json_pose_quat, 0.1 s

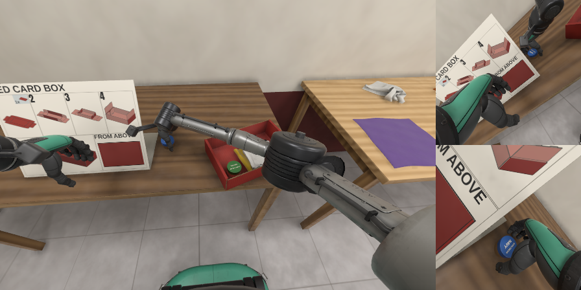R 593 150 824, 2 -1 -100, 92 38 1, 74, tips 15 2 124, 21 91 125, 4 91 125, -12 92 121, -28 92 108. L 391 321 950, -1 0 -100, -100 8 1, 60, tips 15 -9 124, 21 -84 125, 3 -84 126, -12 -85 122, -28 -87 109. Base. Head -5 42. Camera 131 -7 1306, 66 -6 -75, -9 -100 1
{"right": {"position": [0.593, 0.150, 0.824], "rotation": [0.008, 0.555, 0.832, 0.001], "gripper": 0.074, "thumb": [0.015, 0.002, 0.124], "index": [0.021, 0.091, 0.125], "middle": [0.004, 0.091, 0.125], "ring": [-0.012, 0.092, 0.121], "little": [-0.028, 0.092, 0.108]}, "left": {"position": [0.391, 0.321, 0.950], "rotation": [0.003, 0.678, -0.735, -0.001], "gripper": 0.060, "thumb": [0.015, -0.009, 0.124], "index": [0.021, -0.084, 0.125], "middle": [0.003, -0.084, 0.126], "ring": [-0.012, -0.085, 0.122], "little": [-0.028, -0.087, 0.109]}, "base": [0.000, 0.000, 0.000], "head": [-0.087, 0.734]}

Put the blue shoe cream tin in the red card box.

{"right": {"gripper": 0.064, "thumb": [0.015, 0.010, 0.124], "index": [0.021, 0.085, 0.125], "middle": [0.004, 0.085, 0.125], "ring": [-0.012, 0.086, 0.121], "little": [-0.028, 0.086, 0.109]}, "left": {"thumb": [0.015, -0.008, 0.124], "middle": [0.003, -0.085, 0.126], "ring": [-0.012, -0.084, 0.122]}}
